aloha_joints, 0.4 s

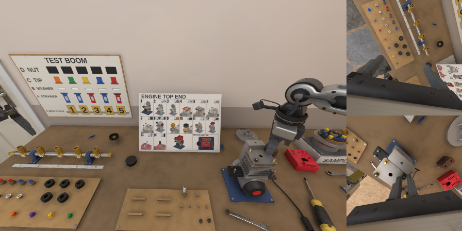R joints 119 78 -122 109 -86 85 -15, 385 -389 199, 1 0 -100, 70 -72 1, 15. L joints 136 75 -119 117 -89 90 -99, 410 361 312, 27 11 -96, 66 -75 10, 110. Torso joints 450. Base. Camera 128 -14 542, 82 -13 -55, -16 -99 0
[2.367, 1.311, -2.086, 2.035, -1.548, 1.572, -1.729, 1.00, 2.074, 1.366, -2.123, 1.902, -1.503, 1.479, -0.264, 0.14, 0.450, 0.000, 0.000, 0.000]

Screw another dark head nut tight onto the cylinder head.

[2.367, 1.311, -2.086, 2.034, -1.548, 1.572, -1.730, 1.00, 2.046, 1.367, -2.093, 1.906, -1.508, 1.486, 0.031, 0.00, 0.449, 0.000, 0.000, 0.000]
